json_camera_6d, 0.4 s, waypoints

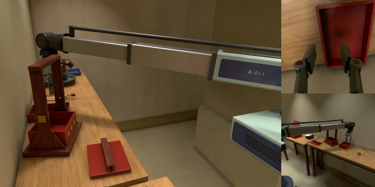R -411 -16 1049, -1 95 32, 17 32 -93, 42. Camera 440, 1 -95 -32
{"arm": {"position": [-0.411, -0.016, 1.049], "rotation": [0.985, -0.049, 0.165, 0.172, 0.315, -0.933], "gripper": 0.042}}

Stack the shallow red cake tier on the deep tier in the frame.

{"arm": {"position": [-0.434, 0.050, 1.083], "rotation": [0.973, -0.062, 0.223, 0.231, 0.317, -0.920], "gripper": 0.042}}
